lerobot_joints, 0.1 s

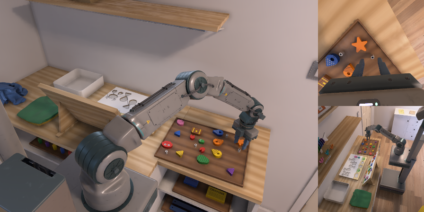R joints 18 72 -29 59 34 57 -15, 630 -348 57, 0 0 -100, -54 -84 0, 40. Torso joints 611. Base. Camera -261 -325 861, 73 34 -59, 44 -90 2
{"j1.pos": 17.8, "j2.pos": 72.1, "j3.pos": -29.4, "j4.pos": 58.8, "j5.pos": 33.9, "j6.pos": 56.7, "j7.pos": -15.3, "grip.pos": 36, "t1.pos": 611.0, "forward.pos": 0.0, "left.pos": 0.0, "turn_left.pos": 0.0}

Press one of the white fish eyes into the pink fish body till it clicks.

{"j1.pos": 18.1, "j2.pos": 72.3, "j3.pos": -29.4, "j4.pos": 58.5, "j5.pos": 33.8, "j6.pos": 56.6, "j7.pos": -15.3, "grip.pos": 36, "t1.pos": 611.0, "forward.pos": 0.0, "left.pos": 0.0, "turn_left.pos": 0.0}
